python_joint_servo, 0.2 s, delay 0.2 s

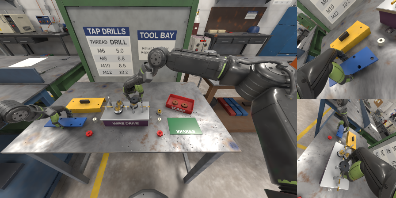R joints 107 18 -94 85 113 -56 -13, 475 72 1010, 0 0 -100, 21 98 0, 20, tips 15 23 124, 14 70 125, 7 45 62, -10 42 56, -22 42 51. L joints 86 91 -92 108 74 -49 25, 449 457 870, 1 -1 -100, -100 -2 -1, 52, tips 15 -13 124, 23 -80 126, 6 -80 126, -10 -43 56, -22 -41 51. Torso joints 341. Base. Head 0 40. Camera 107 4 1319, 76 0 -64, 0 -100 0
right.servo_j([1.862, 0.315, -1.635, 1.490, 1.981, -0.983, -0.230])
right.gripper.move(0.020)
right.move_thumb(0.015, 0.023, 0.124)
right.move_index(0.014, 0.070, 0.125)
right.move_middle(0.007, 0.045, 0.062)
right.move_ring(-0.010, 0.042, 0.056)
right.move_little(-0.022, 0.042, 0.051)
left.servo_j([1.506, 1.580, -1.613, 1.883, 1.285, -0.855, 0.428])
left.gripper.move(0.052)
left.move_thumb(0.015, -0.013, 0.124)
left.move_index(0.023, -0.080, 0.126)
left.move_middle(0.006, -0.080, 0.126)
left.move_ring(-0.010, -0.043, 0.056)
left.move_little(-0.022, -0.041, 0.051)
torso.move(0.341)
base.move(0.000, 0.000, 0.000)
head.move(0.000, 0.698)

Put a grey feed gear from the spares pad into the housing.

right.servo_j([1.828, 0.286, -1.663, 1.487, 1.943, -0.929, -0.214])
right.gripper.move(0.005)
right.move_thumb(0.017, 0.048, 0.117)
right.move_index(0.019, 0.045, 0.117)
right.move_little(-0.021, 0.042, 0.052)
left.servo_j([1.509, 1.581, -1.610, 1.886, 1.287, -0.860, 0.428])
left.gripper.move(0.037)
left.move_thumb(0.017, -0.043, 0.117)
left.move_index(0.022, -0.066, 0.123)
left.move_middle(0.006, -0.065, 0.122)
left.move_ring(-0.010, -0.043, 0.055)
